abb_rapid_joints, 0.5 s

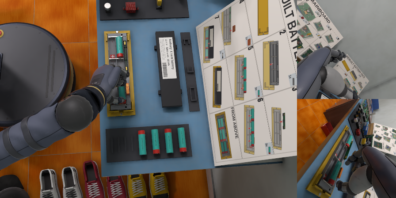R joints 19 54 -10 107 87 -70 -82, 522 -291 51, 54 3 -84, -5 100 0, 28, tips 17 18 125, 15 78 126, 6 43 74, -10 40 66, -22 39 60. L joints 49 42 -40 140 13 -63 145, 502 59 348, 46 -89 7, -89 -46 3, 96, tips 15 12 123, 21 -106 124, 4 -106 125, -13 -107 122, -28 -104 102. Torso joints 603. Base. Camera 538 -544 808, 7 28 -96, 100 -3 7
T_ROB_R: MoveAbsJ [19.4,54.3,-10.4,107.3,87.3,-70.3,-82.4], vmax, fine, tool0;
T_ROB_R: g_MoveTo 28.1;
T_ROB_R: Set_thumb [17.2,17.8,124.5];
T_ROB_R: Set_index [15.2,78.3,125.8];
T_ROB_R: Set_middle [6.3,43.5,74.4];
T_ROB_R: Set_ring [-10.0,39.9,66.2];
T_ROB_R: Set_little [-21.5,39.3,59.5];
T_ROB_L: MoveAbsJ [49.0,41.6,-39.6,140.4,12.5,-62.8,144.8], vmax, fine, tool0;
T_ROB_L: g_MoveTo 96.0;
T_ROB_L: Set_thumb [15.0,12.0,123.1];
T_ROB_L: Set_index [21.1,-105.7,124.2];
T_ROB_L: Set_middle [3.9,-106.2,125.3];
T_ROB_L: Set_ring [-12.6,-106.9,121.5];
T_ROB_L: Set_little [-28.2,-104.4,102.2];
Set_torso [603.2];
Set_base [0.0,0.0,0.0];

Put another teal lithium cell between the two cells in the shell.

T_ROB_R: MoveAbsJ [17.3,54.8,-7.9,108.4,86.1,-67.5,-75.5], vmax, fine, tool0;
T_ROB_R: g_MoveTo 46.4;
T_ROB_R: Set_thumb [15.6,1.1,124.2];
T_ROB_R: Set_index [15.3,92.7,125.1];
T_ROB_R: Set_middle [6.3,43.9,74.2];
T_ROB_R: Set_ring [-10.3,40.0,66.3];
T_ROB_R: Set_little [-21.4,39.4,59.3];
T_ROB_L: MoveAbsJ [49.0,41.5,-39.7,140.4,12.5,-62.9,144.8], vmax, fine, tool0;
Set_base [0.1,0.0,0.0];
